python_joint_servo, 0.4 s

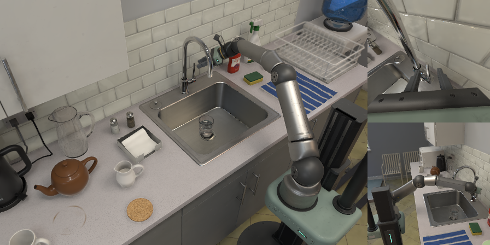R joints 117 49 14 55 49 58 -83, -64 -758 1062, 60 -59 -54, -72 -69 -5, 40. Torso joints 462. Base. Camera 896 313 1983, -46 -57 -68, -78 62 1
arm.servo_j([2.046, 0.864, 0.243, 0.964, 0.857, 1.018, -1.444])
arm.gripper.move(0.040)
torso.move(0.462)
base.move(0.000, 0.000, 0.000)

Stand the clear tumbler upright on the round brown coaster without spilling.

arm.servo_j([2.107, 0.688, 0.172, 1.290, 0.826, 0.904, -1.462])
arm.gripper.move(0.080)
